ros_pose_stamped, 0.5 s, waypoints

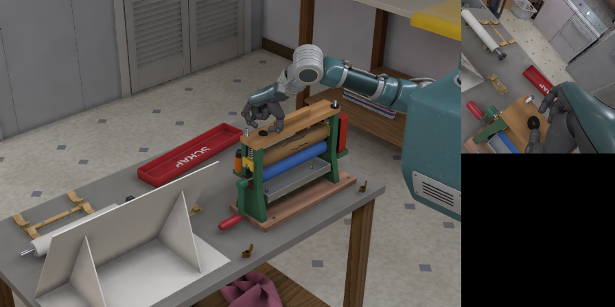R 610 -52 251, 1 0 -100, 96 27 1, 17, tips 17 24 107, 17 67 108, 6 44 66, -10 42 59, -22 41 53. Base. Camera -478 1069 1116, 63 -58 -51, -68 -73 -1
pose: {position: {x: 0.6100, y: -0.0517, z: 0.2509}, orientation: {x: 0.603, y: 0.798, z: 0.001, w: 0.003}}
gripper: {position: 0.0169}
thumb: {thumb_x: 0.0168, thumb_y: 0.0239, thumb_z: 0.1069}
index: {index_x: 0.0171, index_y: 0.0672, index_z: 0.1085}
middle: {middle_x: 0.0062, middle_y: 0.0443, middle_z: 0.0664}
ring: {ring_x: -0.0096, ring_y: 0.0418, ring_z: 0.0589}
little: {little_x: -0.0218, little_y: 0.0411, little_z: 0.0534}
base: {forward: 0.0000, left: 0.0000, turn_left: 0.000}

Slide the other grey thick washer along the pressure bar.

pose: {position: {x: 0.6026, y: -0.1079, z: 0.2844}, orientation: {x: 0.629, y: 0.778, z: 0.002, w: 0.003}}
gripper: {position: 0.0342}
thumb: {thumb_x: 0.0150, thumb_y: 0.0132, thumb_z: 0.1095}
index: {index_x: 0.0151, index_y: 0.0804, index_z: 0.1100}
middle: {middle_x: 0.0062, middle_y: 0.0440, middle_z: 0.0735}
ring: {ring_x: -0.0095, ring_y: 0.0393, ring_z: 0.0640}
little: {little_x: -0.0216, little_y: 0.0399, little_z: 0.0575}
